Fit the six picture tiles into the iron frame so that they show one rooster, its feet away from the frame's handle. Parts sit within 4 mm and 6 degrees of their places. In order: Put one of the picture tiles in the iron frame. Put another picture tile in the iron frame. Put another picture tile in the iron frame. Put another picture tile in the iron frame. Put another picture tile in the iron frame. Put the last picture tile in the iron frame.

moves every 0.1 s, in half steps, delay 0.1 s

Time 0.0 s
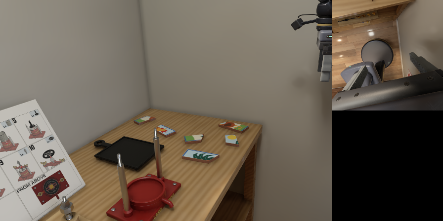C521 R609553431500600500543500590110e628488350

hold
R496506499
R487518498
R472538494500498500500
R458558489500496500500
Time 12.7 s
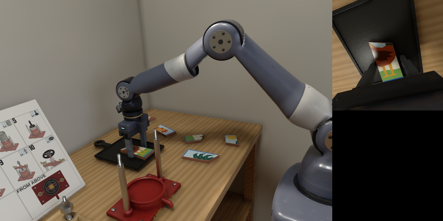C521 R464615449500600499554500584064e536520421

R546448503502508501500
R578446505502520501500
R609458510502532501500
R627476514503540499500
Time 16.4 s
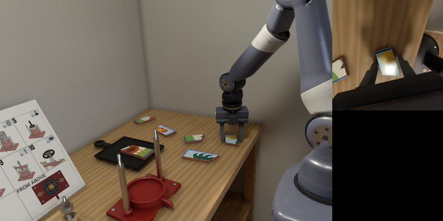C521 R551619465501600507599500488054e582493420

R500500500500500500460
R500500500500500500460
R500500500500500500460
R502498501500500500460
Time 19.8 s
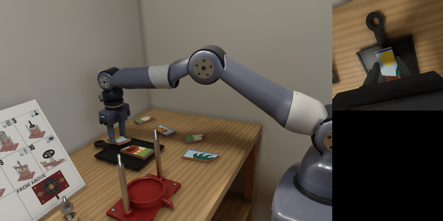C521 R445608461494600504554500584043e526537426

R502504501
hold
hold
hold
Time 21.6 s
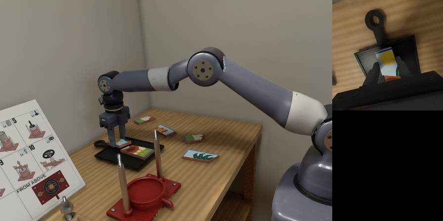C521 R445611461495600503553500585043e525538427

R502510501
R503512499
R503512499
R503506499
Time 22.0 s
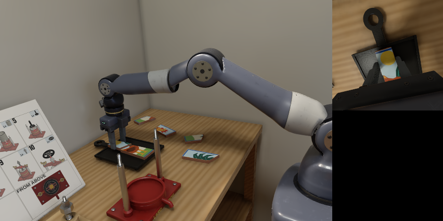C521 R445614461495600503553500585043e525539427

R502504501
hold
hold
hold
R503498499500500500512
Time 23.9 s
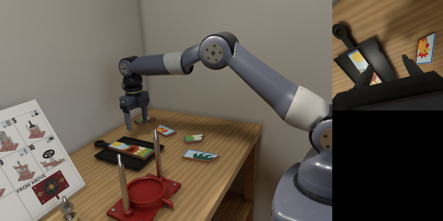C521 R466602479499600499568502574074e537528436

R594502567496520494500
R571522554497516496500
R549536536497510496500
R528538521499506497500
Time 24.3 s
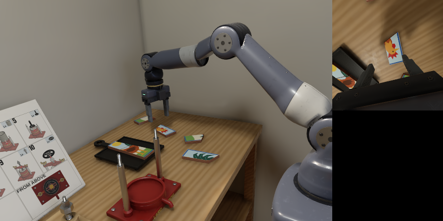C521 R485603493502600496578501563074e546524443

R513530506
R504512500
R503502499
hold
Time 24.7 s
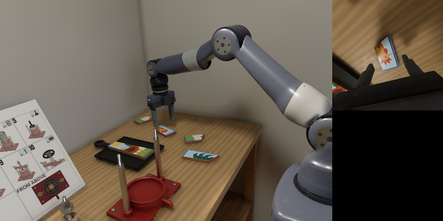C521 R488610496503600495580500561074e546526445

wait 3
R501498498
R499498497
hold
hold
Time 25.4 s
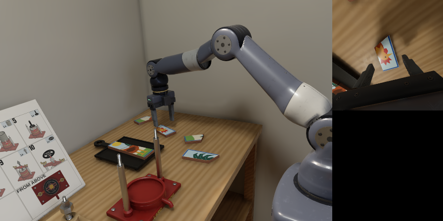C521 R488610496503600495580500561074e546526445

hold
R503512499498502499500
R503524499
R503530499
R503528499500500500490
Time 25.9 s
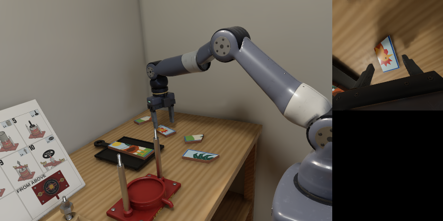C521 R488612496504600494580500560074e545527446

R501524498
R500514500
R500506500
R502502501
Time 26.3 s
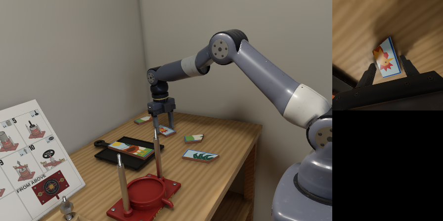C521 R488618496504600494580500560064e544529446

R503500499
hold
hold
R501498498500500500460
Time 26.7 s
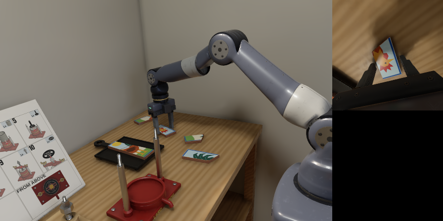C521 R488618496504600494580500560064e544529446

R501498498500500500460
R502498501500500500460
R502500501500500500490
R503500499500500500490
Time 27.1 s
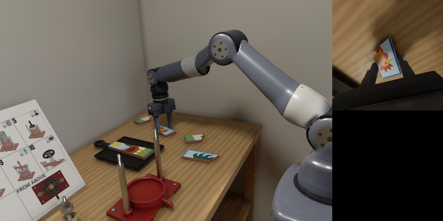C521 R488618496504600494580500560052e544529447

R503500499500500500490
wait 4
R501482498500496500500
R497464496500486500500
R489442490501466503500
R481434484501444503500
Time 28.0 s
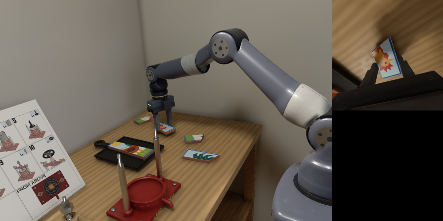C521 R488613496504600494575500566052e545528446

R471436474503428504500
R460448464502418505500
R454460457500412504500
R454470459501412503500
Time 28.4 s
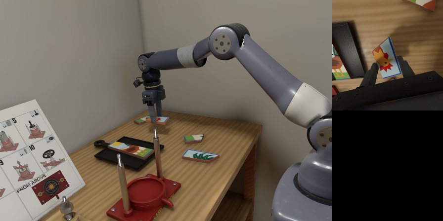C521 R480601489503600498528501596052e544524441

R455480460502412501500
R456484458504412502500
R458488459504414502500
R458490459502412501500
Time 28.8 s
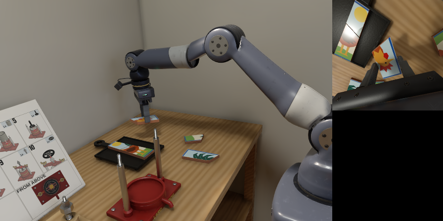C521 R470597480502600502463499593052e540525435

R460494460503410499500
R460494460503412499500
R460494460503412499500
R458496459504410497500
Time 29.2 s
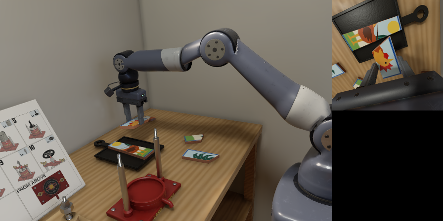C521 R461596471501600504413499550052e535526430

R459500457504412496500
R459500453504412496500
R459500453503414495500
R458504450503412495500
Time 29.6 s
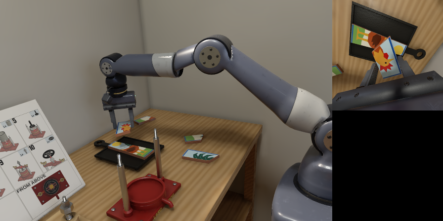C521 R451596462500600508401501486052e530530425

R458516450504416496500
R462524452504422496500
R471534463503436495500
R483542476503448495500
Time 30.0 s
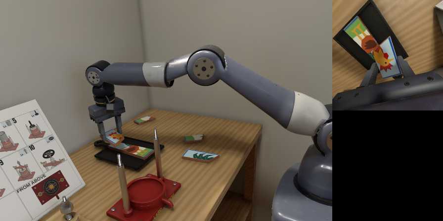C521 R442601451499599511427507432052e524536420

R495536488502466496500
R500524496501478498500
R502512501
hold
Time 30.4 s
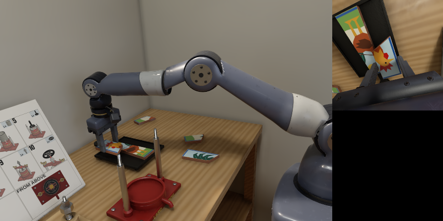C521 R440608449499599512446509417052e522540418

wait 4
R504496502
hold
hold
hold
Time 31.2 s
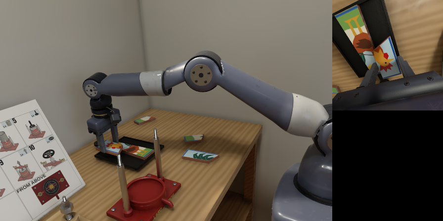C521 R441608449499599512445509417052e522540418

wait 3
R504500500502500501500
R504504500
R503506499
R503506499
R503508499
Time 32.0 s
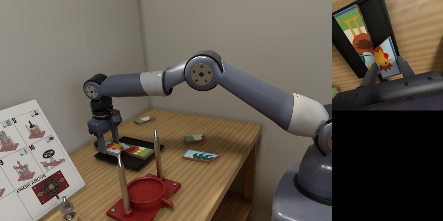C521 R441609449499599512445510417052e522539418

R502510501
R504512502
R504512502
R503506499
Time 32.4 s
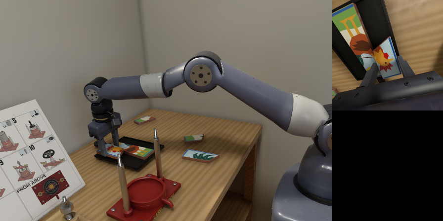C521 R441612449499599512445510417052e522540418

R503504499
hold
hold
hold
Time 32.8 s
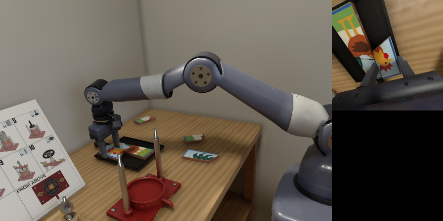C521 R441613449499599512445510417052e521540418

R502498501500500500512
hold
hold
hold
hold
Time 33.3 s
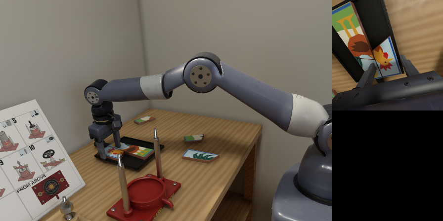C521 R441613449499599512445510417064e521540418

hold
R505482503502504501500
R508462506501512503500
R518444518503532508500
R531438536504554513469
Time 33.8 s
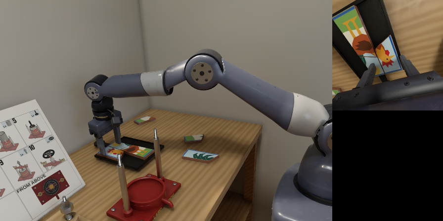C521 R442608450498599513439510421064e522538418

R541448552504568518500
R546464565504580522500
R544480569504584524500
R538488571500584527500
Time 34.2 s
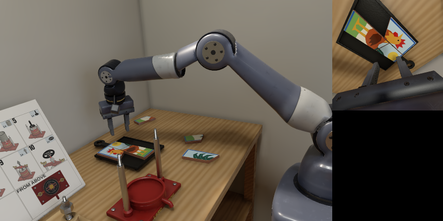C521 R450599462493598519407500464041e531526421

R530494569499584529500
R524496568499584529500
R519498570497586532500
R515500568495584533500
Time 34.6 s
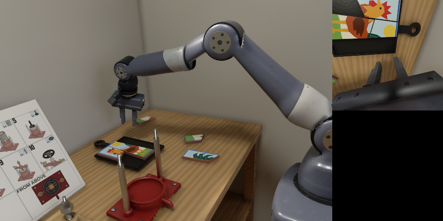C521 R456598477486596525406479527033e537521426

R513502567495584533500
R511502568494582535500
R510502570490584538500
R508502569489580539500
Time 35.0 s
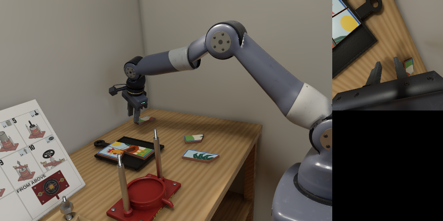C521 R458599492479593531448462577033e539522431

R509504572489580539500
R512504571487578540500
R512504573485578544500
R512506578485576544500
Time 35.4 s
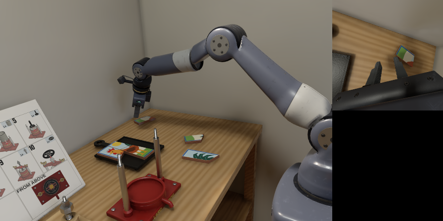C521 R459600508472589537512465593033e541525438

R515512581485572544500
R515514577485564539500
R514522565486554533500
R512528553488542528500
